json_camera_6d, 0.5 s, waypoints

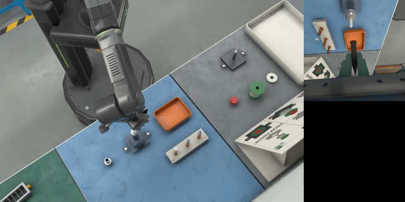R -27 46 1186, 40 10 91, -60 -72 34, 11. Camera 1312, -5 -40 -91
{"arm": {"position": [-0.027, 0.046, 1.186], "rotation": [-0.695, 0.682, 0.225, -0.599, -0.724, 0.343], "gripper": 0.011}}

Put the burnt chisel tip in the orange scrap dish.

{"arm": {"position": [0.065, 0.020, 1.292], "rotation": [-0.799, 0.493, -0.345, -0.597, -0.723, 0.348], "gripper": 0.000}}
